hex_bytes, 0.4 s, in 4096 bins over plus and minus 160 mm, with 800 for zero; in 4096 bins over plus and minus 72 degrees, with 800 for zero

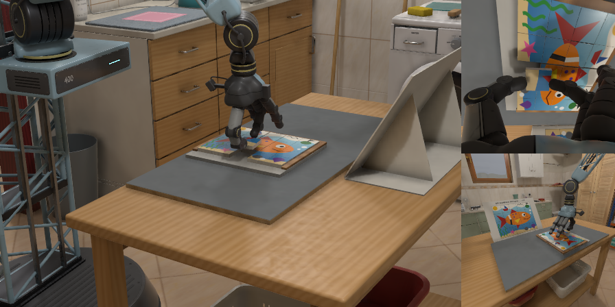R 27 610 1734, 4 100 8, 48 -9 87, 39, tips 0 -32 158, 30 114 165, 0 30 160, -30 114 166. Camera 667, -1 35 94, 100 3 0

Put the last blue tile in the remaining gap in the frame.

83573885E7FE7F786ED6F800800800800800800800800800800800800
